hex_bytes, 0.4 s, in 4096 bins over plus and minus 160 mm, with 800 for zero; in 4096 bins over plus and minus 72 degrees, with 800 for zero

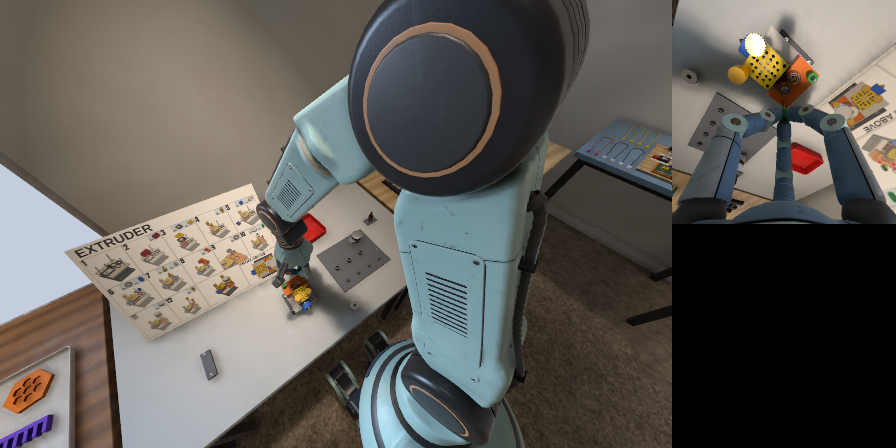R -104 569 295, -1 100 1, -72 -2 69, 7, tips 0 -11 146, 10 6 146, -10 6 146. Base. Head -36 51. Camera 1463, 0 78 63, 100 0 0

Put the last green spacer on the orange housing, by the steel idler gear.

7F78038268127FF810FFF800800800800800800800800800800800800800800
